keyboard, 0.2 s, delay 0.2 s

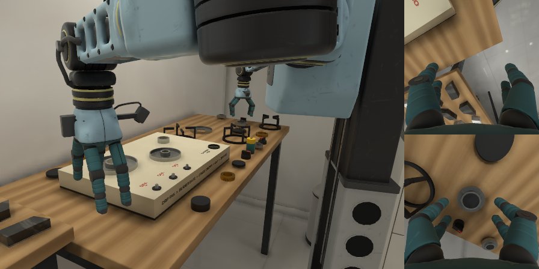R 213 291 1432, 0 100 -1, -99 0 -16, 78, tips 19 -48 131, 19 47 131, -19 47 131, -19 -47 131. L -165 218 431, 0 100 0, 60 0 -80, 112, tips 19 66 131, 19 -66 131, -19 -66 131, -19 66 131. Base. Camera 361, 1 28 96, 100 -3 0

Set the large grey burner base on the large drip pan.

R> x1
